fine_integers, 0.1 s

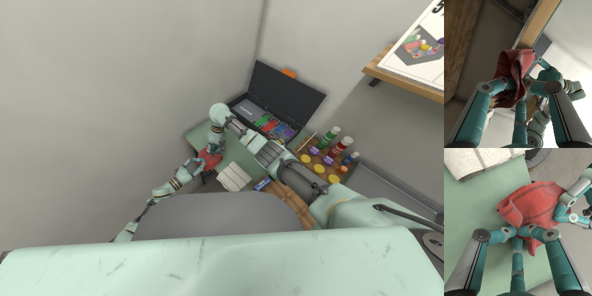R 528 14 817, -15 14 -98, 24 97 10, 3, tips 0 -10 143, 8 3 142, -8 4 142. L 474 72 810, 66 -75 0, 66 58 49, 2, tips 0 9 143, 7 -6 143, -8 3 140. Base. Head -3 56. Camera 96 -2 1493, 55 -3 -83, -5 -100 0
52775,1421,81735,-3480,-29511,-1833,283,0,-1046,14296,819,328,14212,-816,371,14158,47396,7154,81014,9880,12275,-2689,169,0,903,14269,736,-583,14296,-768,263,14049,0,0,0,-523,9790

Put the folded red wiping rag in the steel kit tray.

52575,1627,81763,-3478,-29508,-1831,1268,0,783,13196,-1581,-926,12363,1485,-833,12409,47396,7143,81015,9882,12276,-2688,1584,0,-895,13071,-1761,1022,12248,1628,952,12339,1,-20,-3,-521,9789
